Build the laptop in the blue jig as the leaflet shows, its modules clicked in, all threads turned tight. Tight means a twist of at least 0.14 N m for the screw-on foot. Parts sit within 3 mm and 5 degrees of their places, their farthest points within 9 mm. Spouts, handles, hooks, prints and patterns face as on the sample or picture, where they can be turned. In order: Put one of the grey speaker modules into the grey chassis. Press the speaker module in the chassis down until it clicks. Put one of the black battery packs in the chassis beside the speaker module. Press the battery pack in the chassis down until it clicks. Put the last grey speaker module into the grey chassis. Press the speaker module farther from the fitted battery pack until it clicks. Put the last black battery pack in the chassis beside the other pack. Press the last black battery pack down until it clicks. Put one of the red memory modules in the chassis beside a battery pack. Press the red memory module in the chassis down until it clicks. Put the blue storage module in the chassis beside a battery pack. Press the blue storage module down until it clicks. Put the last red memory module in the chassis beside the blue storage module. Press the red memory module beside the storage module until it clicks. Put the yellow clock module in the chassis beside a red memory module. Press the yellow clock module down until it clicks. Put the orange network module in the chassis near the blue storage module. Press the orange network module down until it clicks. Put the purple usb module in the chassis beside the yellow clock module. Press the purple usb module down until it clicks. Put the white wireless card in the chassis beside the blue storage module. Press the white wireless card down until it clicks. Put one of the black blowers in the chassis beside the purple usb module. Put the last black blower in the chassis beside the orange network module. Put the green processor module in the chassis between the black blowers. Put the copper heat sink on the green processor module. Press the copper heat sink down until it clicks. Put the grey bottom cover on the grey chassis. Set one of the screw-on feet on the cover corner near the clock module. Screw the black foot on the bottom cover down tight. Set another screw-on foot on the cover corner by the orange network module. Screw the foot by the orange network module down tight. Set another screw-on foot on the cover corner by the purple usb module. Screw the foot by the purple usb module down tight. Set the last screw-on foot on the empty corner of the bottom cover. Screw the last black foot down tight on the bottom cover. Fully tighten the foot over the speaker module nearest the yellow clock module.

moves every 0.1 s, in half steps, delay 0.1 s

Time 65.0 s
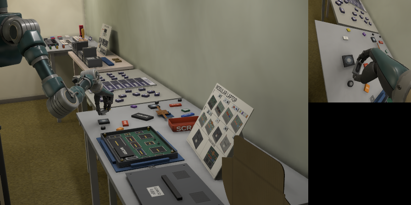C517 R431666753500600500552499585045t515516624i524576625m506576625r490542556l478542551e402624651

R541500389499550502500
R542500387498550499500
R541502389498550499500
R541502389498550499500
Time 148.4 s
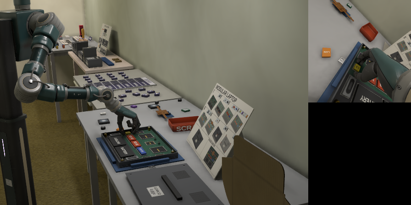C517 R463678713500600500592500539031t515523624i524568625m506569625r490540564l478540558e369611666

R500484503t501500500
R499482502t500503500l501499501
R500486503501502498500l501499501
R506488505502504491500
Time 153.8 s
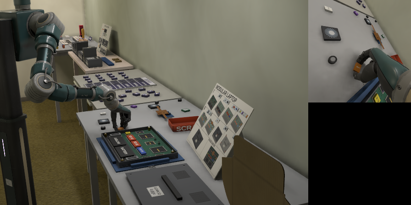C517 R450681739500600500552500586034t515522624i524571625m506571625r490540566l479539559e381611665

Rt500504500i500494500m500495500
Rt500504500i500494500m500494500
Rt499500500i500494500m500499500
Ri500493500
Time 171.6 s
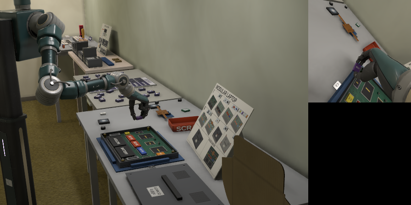C517 R475666727500600500586500551027t515523625i524566625m507565626r490541558l478542552e385616669

R504538431500528500500
R503546461499514502500
R501540486
R500524500498500499500
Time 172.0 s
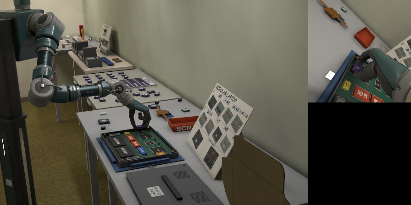C517 R476673717499600500592500538027t515523625i524566625m507565626r490541558l478542552e380618671

R497510503
R497502503
hold
hold
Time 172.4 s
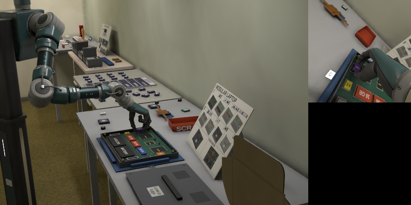C517 R476675717500600500592500539027t515523625i524566625m507565626r490541558l478542552e379618671

hold
hold
R500498503
R502500504
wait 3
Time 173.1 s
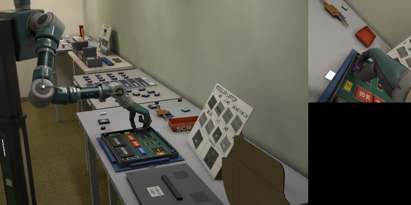C517 R476675718500600500592500539027t515523625i524566625m507565626r490541558l478542552e380618672

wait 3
R497500503
R495502503
R495504503
R495504503
R496506502
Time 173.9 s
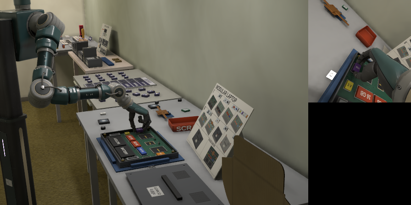C517 R476676718500600500592500539027t515523625i524566625m507565626r490541558l478542552e379618672

R499506502
R499506502
R500506503t500507498m500496498r500501500
Rt500503500i500499500m500499500
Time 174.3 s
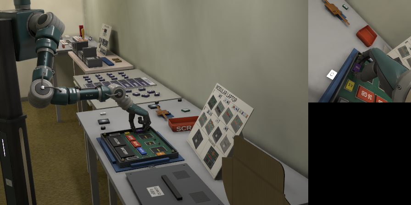C517 R476677718500600500592500539027t515523625i524566625m507565626r490542558l478542552e379619672

R499502502t500499500i500501500m500501500r500499500
Rt500499500i500502500m500502500r500499500
Rt500499500i500503500m500502500
R499502502t500498500i500503500m500503500
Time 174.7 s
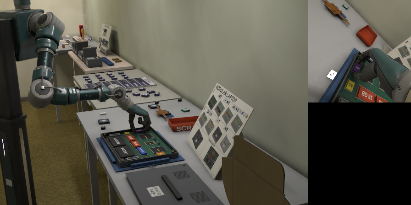C517 R476677718500600500592500539031t515521625i524568625m507567626r490541558l478542552e379619672

Rt500495500i500505500m500507500r500500501l500499501
Rm500509500r500499504l500498504
Ri500503500m500508499l500499503
Rt500498499m499506499l500500503
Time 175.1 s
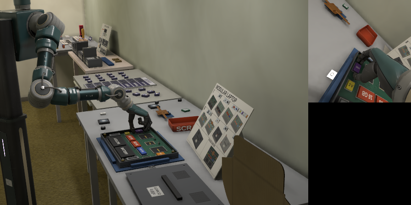C517 R476677718500600500592500539041t515518625i524573625m507574625r490540561l478540555e379619672

Rm499502500r500500502l500500503
Rt500500499m500498500r500500502l500500502
R499496502t500501500m500500501r500500504l501499503
R499490502t500506500i500498500m500499500r500500503
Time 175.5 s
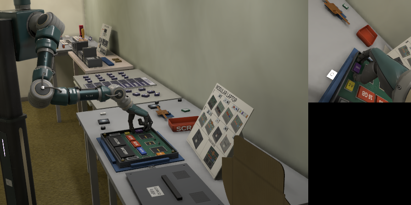C517 R476677718500600500592500539042t515517624i524573625m506575625r490540564l478540558e379619672

R499482502t501508500i500497500m500499500r500501499l501500499
R499482502t500508499m500498499r500500497
R500484503t500499500i500501500m500499500r500500501l500500501
R506488502502510494500i500503500m500499500r500500502l500500502
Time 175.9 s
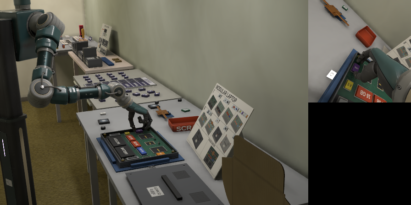C517 R475674718500600500592500539033t515525623i524570625m506574625r490540563l479540557e379618671

R512490502502520488500r500500502
R514492501504526485500t500498501r500500501l500500501
R516494503503526484500
R517498501503526484500e478532546
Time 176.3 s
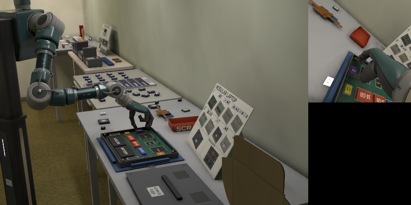C517 R479672718510600502597490524038t515520624i524573625m506574625r490540566l478540560e374624679

R516500503503524484500e484524536
R509504502502516488500e494508513
R502510501e501498496
R500514500e507492488
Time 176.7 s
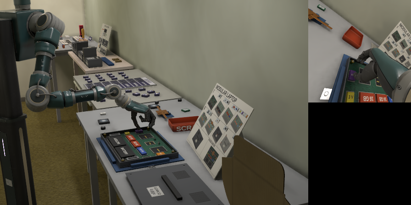C517 R482673718518598502598482512038t515520625i524573625m506574625r490540566l478539560e372627683

R500518500e509494489
R499526502e505498494
R499530502e502502501
R500532500e498506506
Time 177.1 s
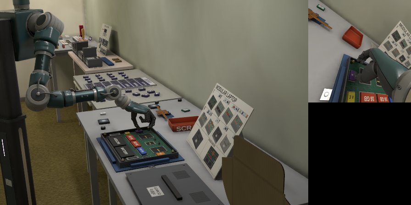C517 R481673718518598502598482512038t514521624i524573625m506574625r490540566l478539560e373625681

R500534500
hold
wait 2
R501526498t502498501
R500516497
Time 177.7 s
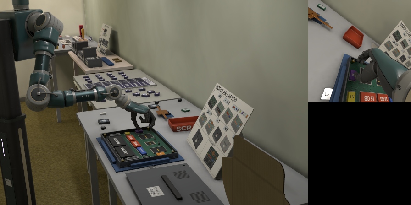C517 R481674718516599502598483513037t514521624i524573625m506574625r490540566l478539560e374626681

R500506497
R499492502t502495501i500503500m500502500
R496478512
R491464527501498498500
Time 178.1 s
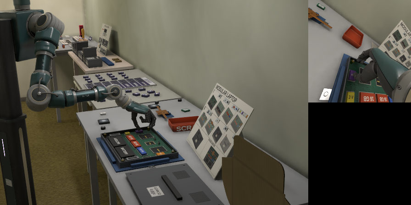C517 R482673718516599502598484512041t516518625i524575625m506575625r490540566l478539560e373626680

R485464557500496503500t499500500
R479472586499494504500
R476484606499492507500
R475492611498492509500
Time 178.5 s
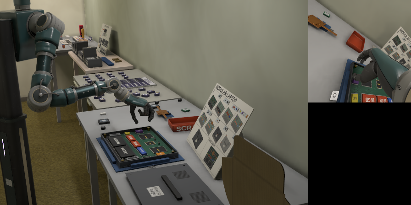C517 R478666730515599502598485515044t515517625i524576625m506576625r490540566l478539560e375629686

R474498612498492509500
R471498613498492509500e528528551
R463498609498492509500e539514531
R459498605498492509500e536512529
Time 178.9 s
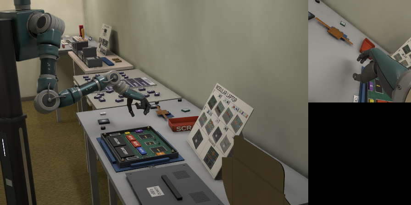C517 R472666752509600502598491520044t515517625i524576625m506576625r490540566l478539560e381635696

R450500601499492507500e524516537
R442500597499492507500e520516536
R432500591498490509500e516512531
R427498585498492509500e520508524
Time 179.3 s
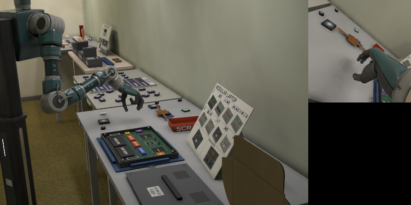C517 R462666772504600500597496526044t515517625i524576625m506576625r490540566l478539560e385638703

R417498577e510508523
R412498571e506506518
R408500567500498500500e503506518
R406500563e511504519
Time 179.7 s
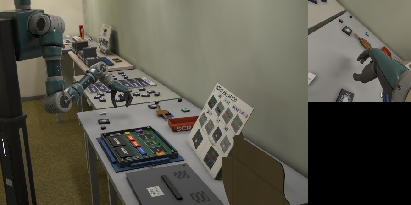C517 R445666787500600500596500528044t515517625i524576625m506576625r490540566l478539560e387639707

R404502561e515506523
R408508557e509506528
R421516550e503506528
R437522539e508504522
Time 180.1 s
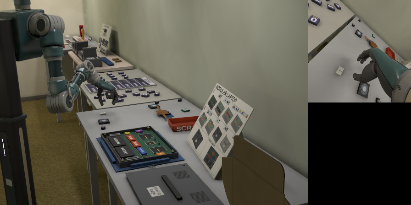C517 R426667798501600500596499529044t515517625i524576625m506576625r490540566l478539560e388640713

R461524525e511502512
R481522511
R493514502
hold
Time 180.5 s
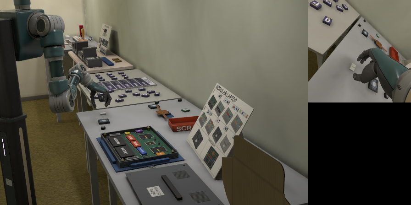C517 R420672803500600500596500529044t515517625i524576625m506576625r490540566l478539560e389641714

hold
hold
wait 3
R496500499
hold
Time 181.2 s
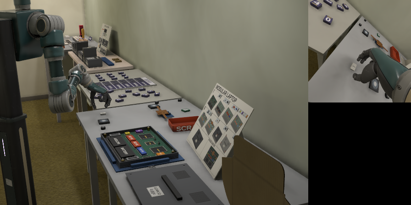C517 R420672803500600500596500529044t515517625i524576625m506576625r490540566l478539560e389641714

hold
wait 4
R504508501
R510520503500502500500
R513532506
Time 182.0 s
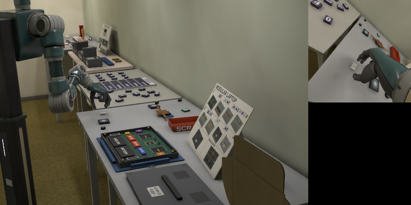C517 R420673803500600500596500529044t515517625i524576625m506576625r490540566l478539560e389641714

R511538506t500504500i500497500m500498500
R505538504t500506500i500495500m500496500
R500530500m500496500
R498518499t500505500i500495500m500496500
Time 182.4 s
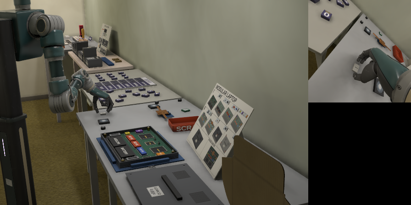C517 R422680804500600500596500528037t515521625i524573625m506573625r490540566l478539560e389641714

Rt500505500i500495500m500496500
R497504500i500495500m500496500
Rt500506499i500495500m500496500
Rt500507499i500495500m500496500
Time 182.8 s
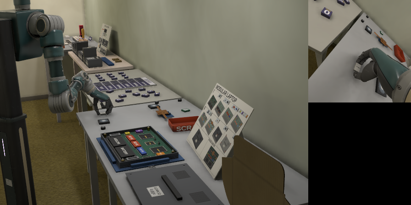C517 R422682804500600500596500528029t515523625i524567625m506568625r490540566l478539560e389641714

R500504500i500495500m500496500
Rt500503500i500499500m500499500
Rt501507498i499498499m500499499r500500499l501500499
Rt501509498i499498499m500498499r500500497l501500497
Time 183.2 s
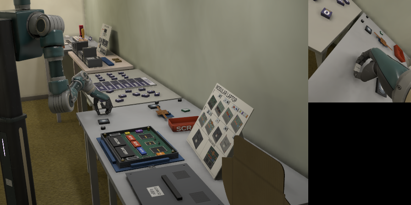C517 R422682804500600500596500528026t515524625i524565626m506566625r490540566l478539560e389641714

R498498499t501510498i499496499m500496499
R498484499r500500497
R498462499i500495499r500500497l500500498
R497438500e511500506
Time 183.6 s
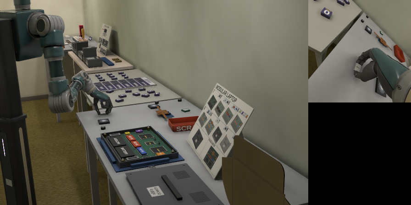C517 R422680803500600500596500528025t515526624i524566626m506567625r490540562l479540557e389641714

R491432482500496500500r500500497l500500498e514496489
R481444457500486500500l500501498
R469464426500476500500
R462480407500468500500r500501498l500501498
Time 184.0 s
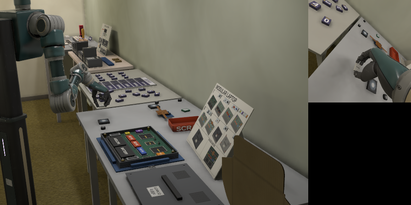C517 R420668798500600500594500534025t515526625i524566626m506567625r491540559l479540554e391638706

R458490396501464498500e525430358
R456496392498464499500e534410353
R461500392498466499500r499501499e536390360
R470502391500472500500e537374371
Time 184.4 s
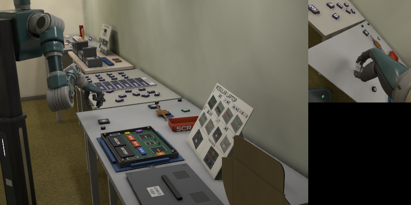C517 R412666777500600500583500555025t515526625i524566626m506567625r491541558l478541553e397621677

R484500392500484500500e536368388
R502500396500496500500
R525500402500512500500
R546500408498526499500
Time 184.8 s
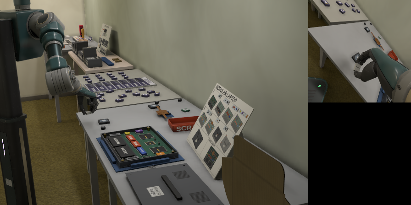C517 R410666756500600501578500563025t515526625i524566626m506567625r490541557l478541553e403596658

R564500418498540499500e494428467
R578502429498550499500e478460480
R586502435498556499500e423502487
R584500437498560499500e411522492
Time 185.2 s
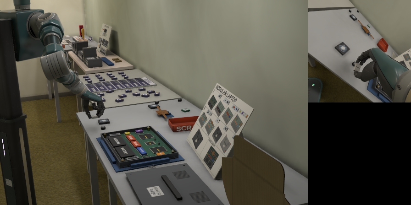C517 R424666740500600501592500539025t515526625i524566626m506567625r490541557l478541553e396587653

R575500429498560499500e426524499
R570498426500558500500e428528509
R561500415499558502500e400544519
R545500406499554502500e382550531
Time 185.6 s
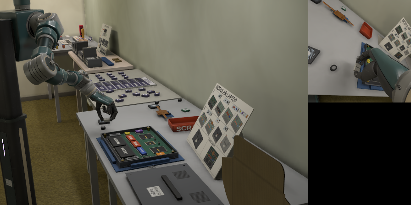C517 R440666726500600501600500499025t515526625i524566626m506567625r490541557l478541553e379593654

R522502397498546499500e377540537
R504502390498536499500e381518535
R491500387498520499500e400486522
R485500385498504499500e401478528
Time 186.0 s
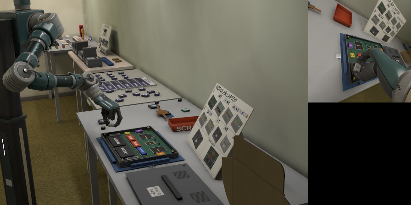C517 R445666705500600501595501470025t515526625i524566626m506567625r490541557l478541553e356596660

R479500386500486500500e395488544
R474502389500472500500e403498553
R473500396498462499500e432498543
R476498406498458499500e456498529
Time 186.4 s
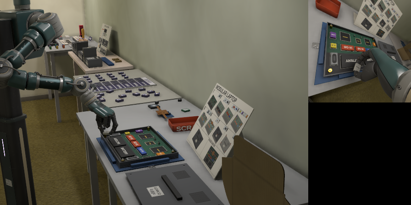C517 R441666682499600501598501481025t515526625i524566626m506567625r490541557l478541553e338594668

R479498414498456499500e480500515
R484500418498452499500e501498498
R490500417498450499500e521498484
R507498421500454500500e540514479
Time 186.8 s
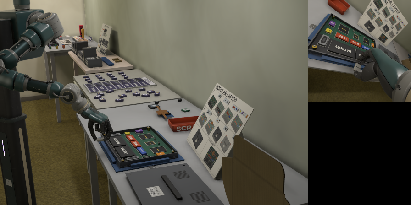C517 R438666663500600500599500512025t515526625i524566626m506567625r490541557l478541553e336593669

R525498428500458500500e559534481
R549498442500468500500e578552486
R568498454500478500500e590556490
R589500469e602562495
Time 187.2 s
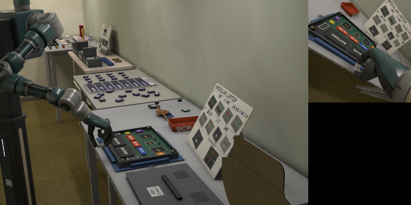C517 R444666648500600500593500537025t515526625i524566626m506567625r490541557l478541553e350602666

R603500480500498500500e607546491
R614500489500506500500e609526485
R616498493497510500500
R612504498497512500500
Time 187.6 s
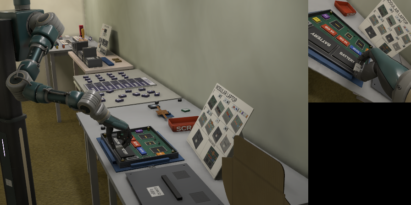C517 R466666644500600501593500537025t515526625i524566626m506567625r490541557l478541553e371608664

R607508499498512499500
R582524500500510500500
R554538500t502508499i499495499m500495498r500501500
R523542503
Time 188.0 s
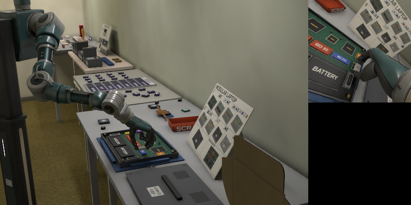C517 R485669643499600501595500530025t515526625i524566626m506567625r490541557l478541553e388610664

R507530503
R499518504
hold
hold
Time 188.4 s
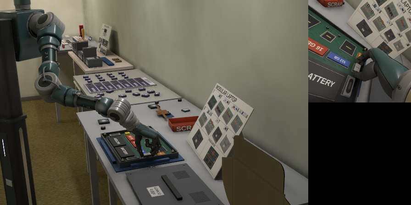C517 R487675643500600500595500530025t516525625i524565626m506566625r490542557l478541553e391611666

hold
hold
hold
R499498504t500509498m500497499
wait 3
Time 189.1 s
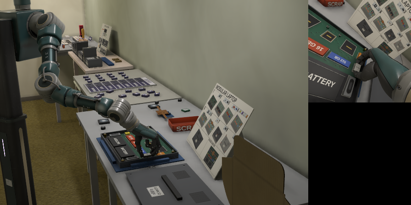C517 R487675644500600500595500530025t516525625i524565626m507566625r490542557l478541553e390611666

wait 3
R502500501
R502502501500498500500
R502504501
R500506503
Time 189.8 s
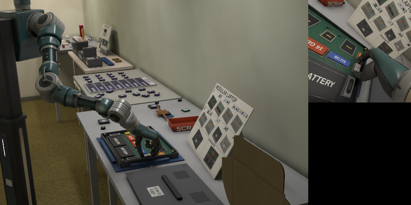C517 R487676643500600500595500531025t515525625i524565626m507566625r490542557l478541553e391611666

R500506503
R499506504t500507498i500497499
Rt500502500i500499500m500499500
Rt500499500i500501500m500501500
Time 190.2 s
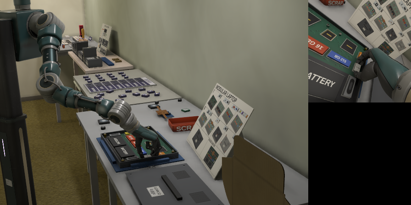C517 R487677643500600500595500531026t515525625i524565626m507566625r490542557l478541553e392612666

Ri500502500m500502500
Rt500499500i500503500m500503500
Rt500498500i500503500m500503500
Rt500495500i500506500m500505500r500499501l500500501
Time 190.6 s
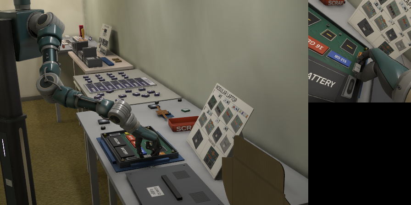C517 R487677643500600500595500531030t515523625i524568626m507569625r490542557l478541553e392612666

Rm500503500r500500503
Rt500496499i500503500r500499504l501497503
R499500502t500498499m500501500l501498503
Rl501498503
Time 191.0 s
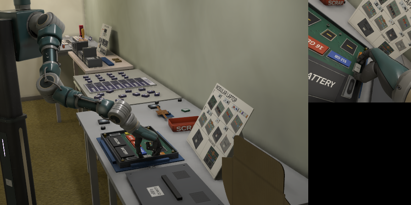C517 R488677643500600500595500531037t515520624i524572626m507571625r490541561l479539555e392612666

Rt500499500m499502501r500500502
R499498502t500500501i499500500r500500502l500500502
R499490502r500500502
R500482503r500500502
R500480503t500501500r500500502l500500502
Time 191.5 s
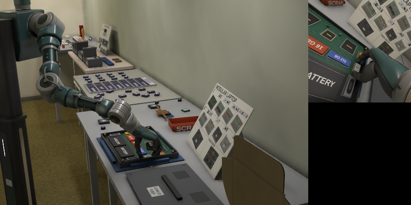C517 R488676643500600500595500531038t515520625i523573626m506573626r490541564l478539558e391611666

R502484504500500497500m501499500
R508488506502498491500
R518488509504496483500r500499501
R522492510508496478500l501501500
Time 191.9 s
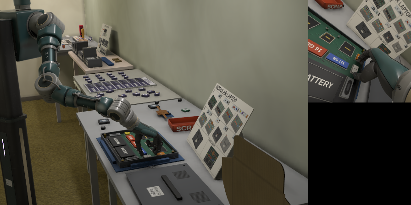C517 R489673644506600502594494532037t515521625i523573626m507572626r490541566l478538560e391612667

R522496510508496478500
R514502508504498485500
R506508505
R499514504
